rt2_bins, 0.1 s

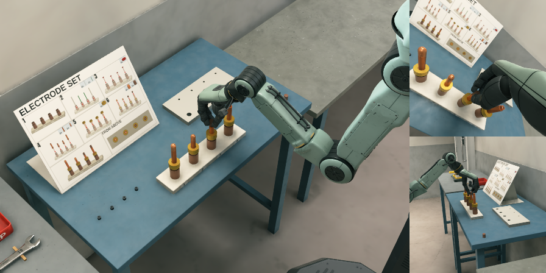R 589 77 142, 0 0 -100, 100 -7 0, 5, tips 20 44 148, 31 67 150, 7 69 149, -13 51 68. Base. Camera -164 1037 1402, 43 -52 -74, -77 -63 0

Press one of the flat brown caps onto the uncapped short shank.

0 128 128 126 128 128 128 255 128 128 128 128 128 128 128 128 128 128 128 128 128 128 128
